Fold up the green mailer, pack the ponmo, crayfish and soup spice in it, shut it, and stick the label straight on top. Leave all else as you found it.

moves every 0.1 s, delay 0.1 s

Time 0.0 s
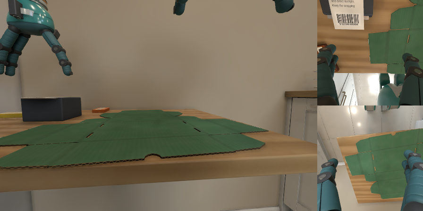C505 R525466295500600500400500495126t500425646i512574647m488574647e598426289 L424483327500600501600500505126t500575645i512426647m488426647e378439269 E498505

hold
R500498500 L500498500
R500493499e498503507 L500493500e499502502
R500487499e496502511 L500487500e498500504
R500483500e496496509 L500482500501500500500e499493503
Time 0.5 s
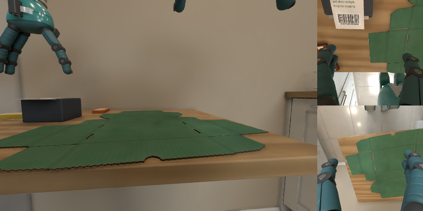C505 R525465294500600500400500495126t500425646i512574647m488574647e597429292 L424482327500600501600500505126t500575645i512426647m488426647e378441269 E498505

R500478500501500500500e496491506 L500477500e500489503
R500473499e494488505 L500472499e502487504
R500475500e495486503 L500475500e502486503
R500479500e497485501 L500479500e502484501
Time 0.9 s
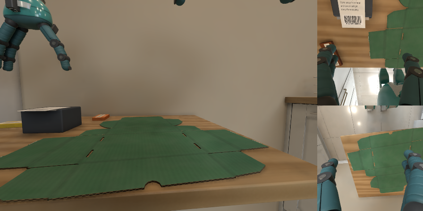C505 R525463294500600501400500495126t500425646i512574647m488574647e595433293 L424480326500600502600499505126t500575645i512426647m488426647e378445269 E498505

R500480500e498485500 L500480500e502484500
R500481499e498485500 L500480499e501485500
R500480499e498483499 L500479499501500500500e501483499
R500478500501500500500e498482498 L500478500e502481499
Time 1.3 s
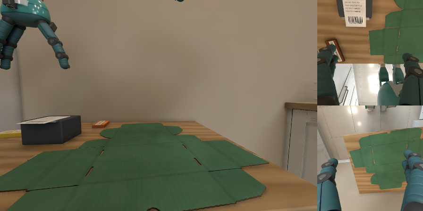C505 R525463292500600501400500495126t500425646i512574647m488574647e594435292 L424480324500600502600499505126t500575645i512426647m488426647e379447269 E498505

R500480500e499483498 L500480500e503481499
R500480499e499482497 L501479500e503480499
R500478499e499479495 L501477500e503479498
R500478499e499479494 L500477500e504478497
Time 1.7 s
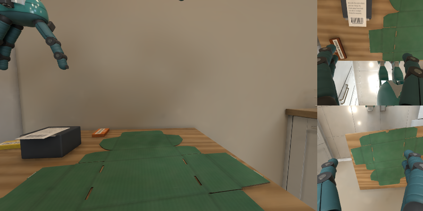C505 R525464290500600502400500495126t500425646i512574647m488574647e594437288 L424481323501600503600499505126t500575645i512426647m488426647e380448266 E498505

R500479500e499480493 L499479499e503478496
R500482500e500483493 L500483500e504482495
R500482500e499484492 L500482500e505482496
R500483501e499483490 L500483501e507480495
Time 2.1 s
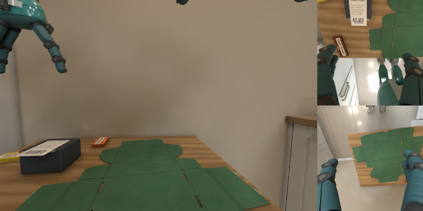C505 R525467289500600502400500495126t500425646i512574647m488574647e594441285 L424483321501600502600499505126t500575645i512426647m488426647e382452264 E498505

R501489502e500487489 L500490501e508483495
R500496503499500500500e498497495 L500498502499500500500e506494498
R500502503498500500500e497505501 L500504502499500500500e504502502
L500506502
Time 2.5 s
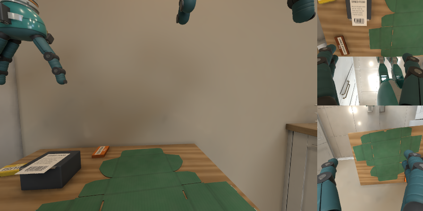C505 R525474289500600501400500495126t500425646i512574647m488574647e593446280 L424491321501600501600499505126t500575645i512426647m488426647e385456261 E498505

R500498501
hold
L500497498500500500500
E502503
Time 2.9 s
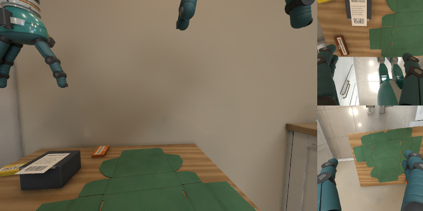C505 R525474290500600500400500495126t500425646i512574647m488574647e593448281 L424491321500600501600499505126t500575645i512426647m488426647e385457262 E498505

E510522
E525552
E539582
E547598
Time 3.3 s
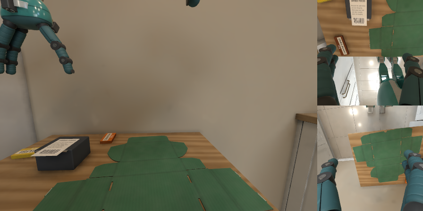C515 R531470287500600500400500503126t500425646i512574647m488574647e597444273 L432487327501600500600499497126t500575645i512426647m488426647e389453271 E502515

E544593
E532568
hold
hold
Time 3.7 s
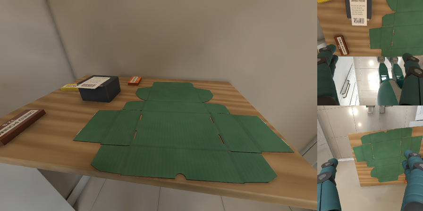C533 R539462283500600500402500518126t500425646i512574647m488574647e603437259 L448480337501600500598499482126t500575645i512426647m488426647e396445289 E511533

hold
hold
hold
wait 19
R500503501t500501500i500499500m500499500 Lt500499500i500501500m500501500
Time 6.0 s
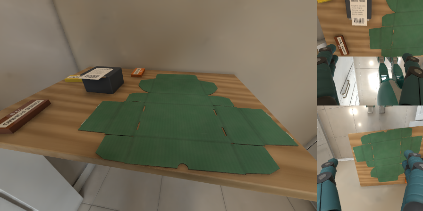C535 R540461282500600500402500520126t500425646i512574647m488574647e603436257 L450479338501600501598499480126t500575645i512426647m488426647e397445290 E512535

R501521507501503502500t500505500i500495500m500495500e509501493 Lt500491500i500509500m500509500
R502540514501505504500e516503487 Lt500488500i500512500m500512500
R504547518501505505500t500504500i500496500m500496500e516513491 Lt500489500i500511500m500511500
R504548518502505505500t500505502i500496501m500496501e514522496 Lt500492500i500511500m500511500
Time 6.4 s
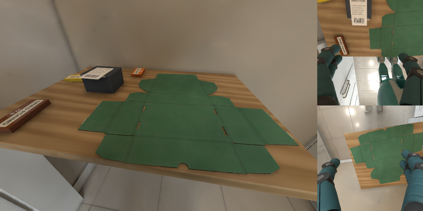C535 R541473286496600501403496524122t500430646i512569647m488569647e607436255 L450478338501600501598499480112t500565646i512436647m488436647e397445291 E512535

R504550518502506505500t500501500i500499500m500499500 Lt500493500i500511500m500511500
R503548518502506505500t500505501i500496501m500496501 Lt500494500i500511500m500511500e499496498
R503548517502506506500t500499499i500501499m500501499e509532498 Lt500494500i500511500m500511500
R503548517502506506500t500504501i500496501m500496501e508534498 Lt500494499i500511496m500511496
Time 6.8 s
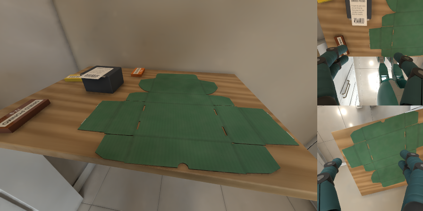C535 R542497295487599505407486534115t500434647i512566647m488566647e613451254 L450478338501600501598499480088t500556646i512451647m488451647e397443290 E512535

R503549517502506505500t500497499i500502499m500502499 Lt500493499i500511492m500511492
R503545516502505504500t500498499 Lt500492500i500513486m500513486
R502528510502503503500 Lt500491497i500506492m500506492
Lt500491493i500504493m500504493
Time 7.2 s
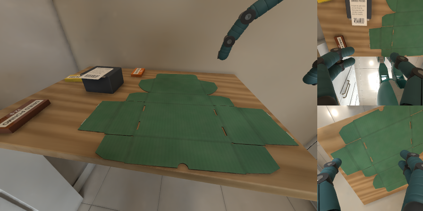C535 R543514302482598507410480540118t500432646i512567647m488567647e614461253 L450478338501600501598499480065t500548645i512465636m488465636e397443290 E512535

R500500500 Lt500491490i500502496m500502496
Lt500492490i500502496m500502496
Lt500496494
Lt500497495
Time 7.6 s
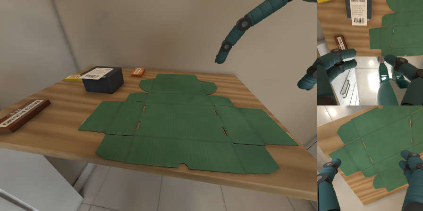C535 R543515302481598509411479540119t500432646i512567647m488567647e615463253 L450478338501600501598499480050t500535634i512468631m488468631e397444290 E512535

Lt500498496
L501501500t500498501i500502500m500502500
L503503500500500498500t500502503i500500501m500500501
L506506499499500496500t500499499i500500501m500500501
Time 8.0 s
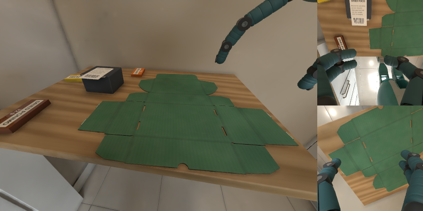C535 R543515302481598509411479540119t500432646i512567647m488567647e615463253 L450479339501600501598499480047t500534632i512469630m488469630e397444290 E512535

L509508498499500495500i500499500m500499500e497501499
L512510497498500493500e496502498
L514512497498499491500e495505498
L516513496497498490500e495505498
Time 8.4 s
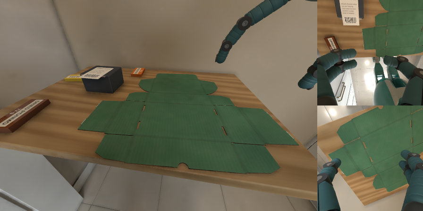C535 R543515302481598509411479540119t500432646i512567647m488567647e615462253 L456483337512599498597488481047t500533630i512468631m488468631e396445290 E512535

L519515494496498488500e494507498
L521515494496497486500e493508497
L523515493496495485500e492508496
L525515491494494484500e492509496
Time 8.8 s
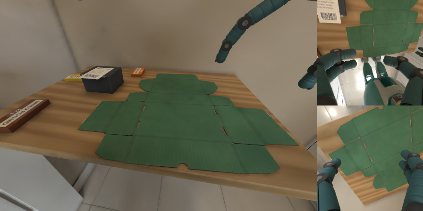C535 R543515302481598509411479540119t500432646i512567647m488567647e615463253 L464489335529596494594471486047t500533630i512468631m488468631e394448289 E512535

L526514491493493482500e491511496
L526511492492491481500e490510495
L526509492491490480500e489511494
L526506492490488479500e489511493
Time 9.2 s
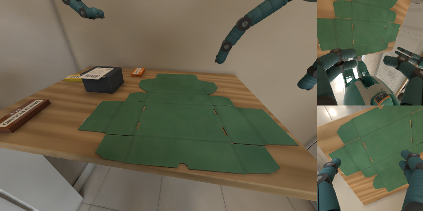C535 R543515302481598508411479540119t500432646i512567647m488567647e615463253 L478495331558581489581442504047t500533630i512468631m488468631e389453287 E512535

L525501494490485479500e488512492
L523497498489483478500e489511492
L521494501487482477500e489511492
L518488506487480477500e489510491
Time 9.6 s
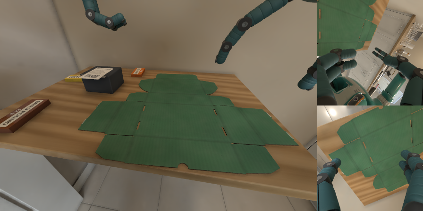C535 R543515302481598509411479540119t500432646i512567647m488567647e615463253 L489493330583556495554422532047t500533630i512468631m488468631e384458283 E512535

L515485510487479477500e489511491
L510479514487477477500e489510490
L503477518486475477500e489510490
L497476521486474478500e489509489
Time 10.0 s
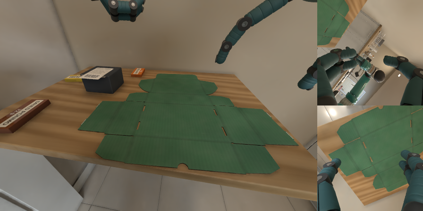C535 R543515302481598509411479540119t500432646i512567647m488567647e615463253 L493484337595525519509421560047t500533630i512468631m488468631e380462279 E512535

L491479523485474480500e490510490
L484480524484473481500
L478489522483473484500
L473495520482473487500e490507488
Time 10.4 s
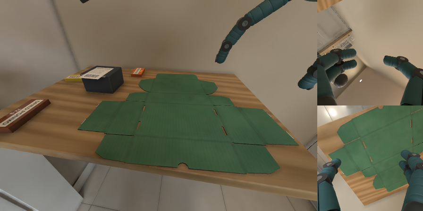C535 R543515302481598508411479540119t500432646i512567647m488567647e615463253 L488476346587508548467438571047t500533630i512468631m488468631e376464276 E512535

L470504516481474490500e492509489
L468516511479475493500e493508490
L466523506477475496500e493506491
L466529501476477499500e495506493
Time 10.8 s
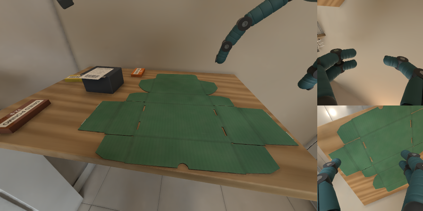C535 R543515302481598509411479540119t500432646i512567647m488567647e615463253 L473480353564516575432466565047t500533630i512468631m488468631e372467271 E512535

L468535497475479501500e498506496
L470538494474480503500e500506499
L474541492472482504500e504507505
L481541491471485505500e507509510
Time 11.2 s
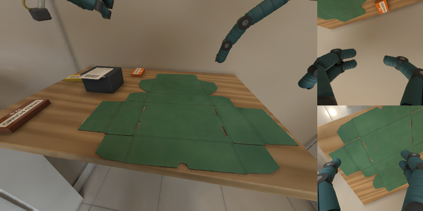C535 R543515302481598509411479540119t500432646i512567647m488567647e615463253 L459496351539548579414488550047t500533630i512468631m488468631e371470268 E512535

L489536492472489505500e513509516
L497530493473492504500e517508519
L505527492473495503500e521507523
L512520492474497502500e524504525
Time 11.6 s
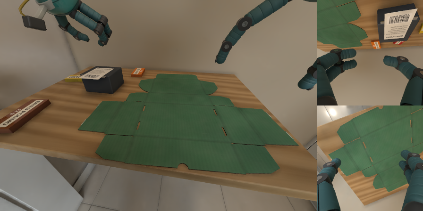C535 R543515302481598509411479540119t500432646i512567647m488567647e615463253 L455513346524579556408501538047t500533630i512468631m488468631e376474274 E512535

L517515492476499502500e526503526
L520508491479502502500e527499524
L520505489481503502500e526497521
L519500489483503502500e524496518
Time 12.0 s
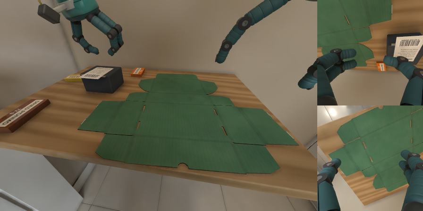C535 R543515302481598509411479540119t500432646i512567647m488567647e615462253 L464519341522595522408513536047t500533630i512468631m488468631e389474287 E512535

L517499489485504502500e523496516
L515497490487504502500e520495513
L513495491489504502500e517494511
L511496491491503501500e514496509
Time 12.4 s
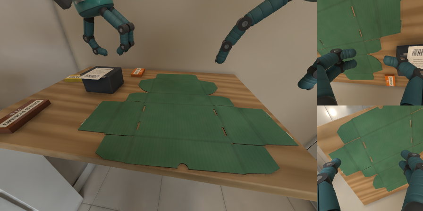C535 R543515302481598509411479540119t500432646i512567647m488567647e615463253 L471518336520598501410518539047t500533630i512468631m488468631e398472293 E512535

L509496493493502501500e511497507
L506496495495502501500e509496505
L504497497497502500500
hold
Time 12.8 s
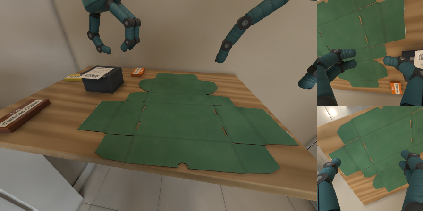C535 R543515302481598509411479540119t500432646i512567647m488567647e615463253 L474516333519598492410520540047t500533630i512468631m488468631e402471295 E512535

hold
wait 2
B500499501
B501495505
B502489512
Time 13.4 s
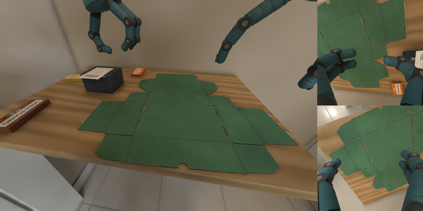C535 R543515302481598509411479540119t500432646i512567647m488567647e615463253 L474516333519598492411521540047t500533630i512468631m488468631e403471295 E512535

B503483518
B504478522
B505473527
B506470531
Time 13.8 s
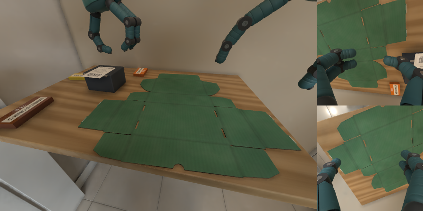C535 R543515302481598509411479540119t500432646i512567647m488567647e616463254 L474516333519598492411521540047t500533630i512468631m488468631e403471294 E512535

B507468534
B507466535
B507465536
B507465536
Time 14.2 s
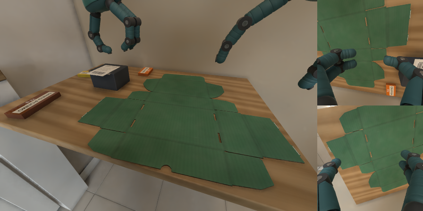C535 R543515302481598509411479540119t500432646i512567647m488567647e615463253 L474516333519598492411521540047t500533630i512468631m488468631e402471296 E512535

B507466535
B507469533
B506472530
B505475526
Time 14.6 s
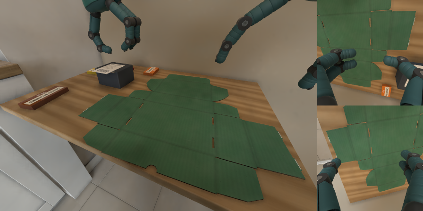C535 R543515302481598509411479540119t500432646i512567647m488567647e614463253 L474516333519598492411521540047t500533630i512468631m488468631e402471296 E512535

B504480522
B503485516
B501490510
hold
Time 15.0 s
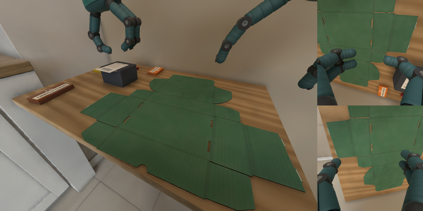C535 R543515302481598509411479540119t500432646i512567647m488567647e614463253 L474516333519598492411521540047t500533630i512468631m488468631e402471296 E512535

hold
hold
hold
hold
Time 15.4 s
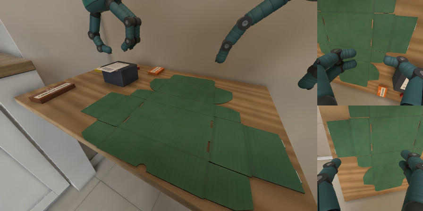C535 R543515302481598509411479540119t500432646i512567647m488567647e615463253 L474516333519598492411521540047t500533630i512468631m488468631e402471296 E512535

hold
hold
hold
R495508510498513503500
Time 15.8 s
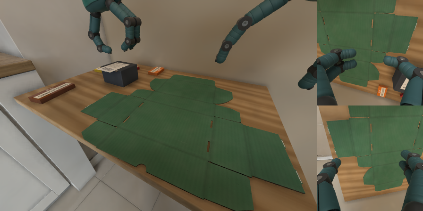C535 R543515302481598509411479540119t500432646i512567647m488567647e615463253 L474516333519598492411521540047t500533630i512468631m488468631e402471296 E512535

R490517520496525506500
R487520524496529508500
R487519524496529508500
R488519524496529507500
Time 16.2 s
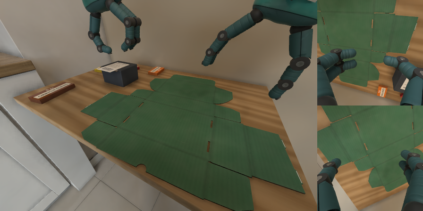C535 R538522310475596511433475569119t500432646i512567647m488567647e612467256 L474516333519598492411521540047t500533630i512468631m488468631e402471296 E512535

R488519523496530507500
R488520523496530507500
R489520522496529507500
R491521519495529507500e490512506
